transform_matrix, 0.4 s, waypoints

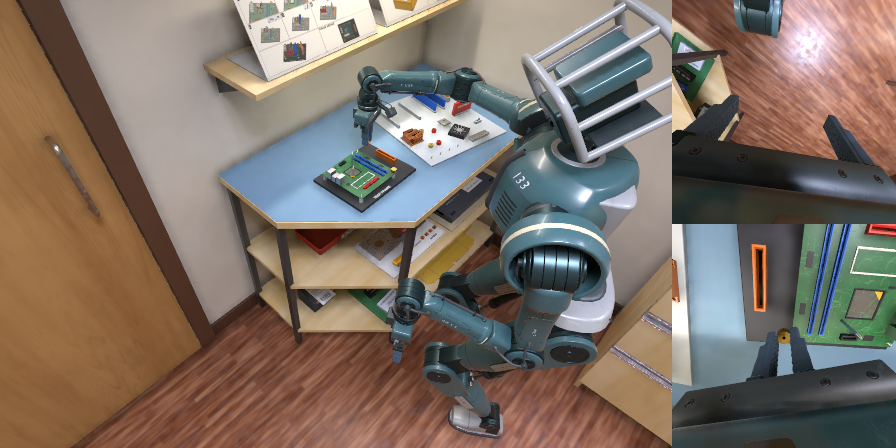R 540 -315 885, 0 0 -100, 15 99 0, 16. L 290 229 669, 0 0 -100, 0 100 0, 110. Base. Camera 274 792 1697, 22 -65 -73, -95 -31 -2
right matrix: -0.989 0.148 -0.001 0.540 0.148 0.989 0.002 -0.315 0.002 0.002 -1.000 0.885; gripper: 0.016
left matrix: -1.000 0.000 0.000 0.290 0.000 1.000 0.001 0.229 0.000 0.001 -1.000 0.669; gripper: 0.110
base: 0.000 0.000 0.000

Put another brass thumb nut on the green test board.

right matrix: -1.000 -0.023 -0.002 0.568 -0.023 1.000 0.004 -0.306 0.002 0.004 -1.000 0.880; gripper: 0.009
left matrix: -1.000 0.000 0.000 0.290 0.000 1.000 0.000 0.229 0.000 0.000 -1.000 0.670
